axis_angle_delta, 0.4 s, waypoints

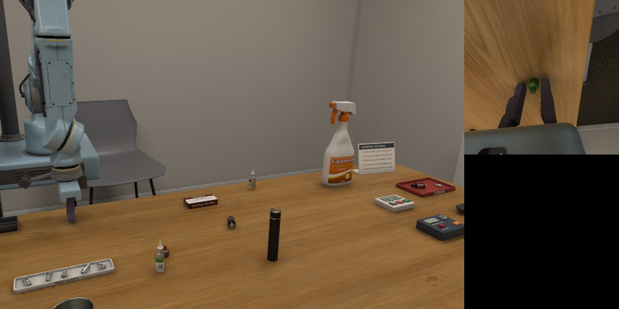R 77 -337 18, 0 0 -100, -1 100 0, 26. Camera 31 -1293 431, 44 85 -28, 89 -45 3

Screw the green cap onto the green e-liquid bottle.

position: 0.0 0.0 0.0; gripper: 0.0
